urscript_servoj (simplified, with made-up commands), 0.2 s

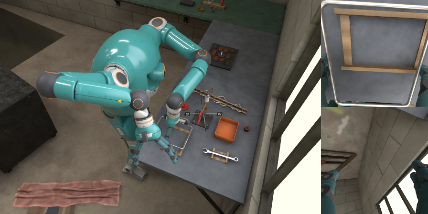R joints 64 136 -40 127 99 -68 10, 367 -496 273, 41 -33 -85, 89 34 30, 126, tips 0 -75 146, 12 74 147, -12 74 147. L joints 108 3 -80 82 -92 84 11, 323 -188 29, 0 1 -100, 0 -100 -1, 126, tips 0 84 140, 12 -83 141, -12 -83 141. Torso joints 453. Base. Camera 548 -902 1075, -25 61 -75, 92 40 2
right: servoj([1.1135, 2.3740, -0.7029, 2.2116, 1.7248, -1.1805, 0.1786])
right: rq_move(0)
right: set_thumb([0.000, -0.075, 0.146])
right: set_index([0.012, 0.074, 0.147])
right: set_middle([-0.012, 0.074, 0.147])
left: servoj([1.8787, 0.0577, -1.3975, 1.4384, -1.5995, 1.4626, 0.1961])
left: rq_move(0)
left: set_thumb([0.000, 0.084, 0.140])
left: set_index([0.012, -0.083, 0.141])
left: set_middle([-0.012, -0.083, 0.141])
set_torso([0.453])
set_base([0.000, 0.000, 0.0000])

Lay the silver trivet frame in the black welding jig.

right: servoj([1.1126, 2.3731, -0.7022, 2.2114, 1.7242, -1.1813, 0.1791])
left: servoj([1.8775, 0.0665, -1.3972, 1.4670, -1.5977, 1.4649, 0.2155])
left: set_thumb([0.000, 0.069, 0.147])
left: set_index([0.012, -0.071, 0.146])
left: set_middle([-0.012, -0.071, 0.146])
